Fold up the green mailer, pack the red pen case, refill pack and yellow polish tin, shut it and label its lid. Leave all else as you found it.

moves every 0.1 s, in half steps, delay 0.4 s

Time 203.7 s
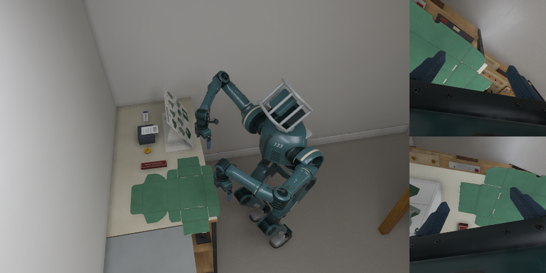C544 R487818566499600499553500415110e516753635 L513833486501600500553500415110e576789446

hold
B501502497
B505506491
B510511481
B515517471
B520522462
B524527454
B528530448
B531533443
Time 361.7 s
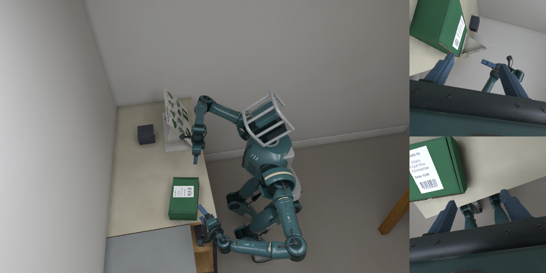C544 R475816535486599499498500600080e490778608 L484821449449514585493401512080e585800393

L500500500
hold
hold
hold
hold
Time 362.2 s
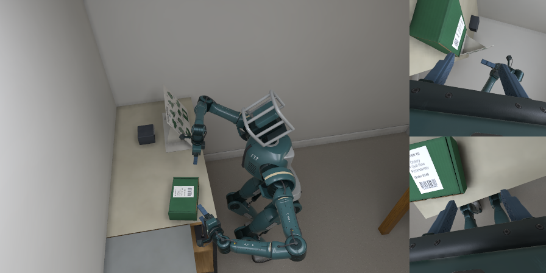C544 R475816535486599500498500600080e490778608 L484821450449514585493401512080e585800393

hold
hold
hold
hold
hold
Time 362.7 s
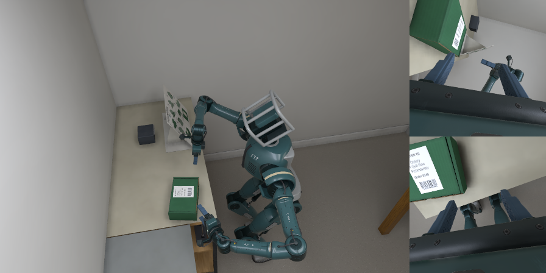C544 R475816535486599500498500600080e490778608 L484821450449514585493401512080e585800393

done
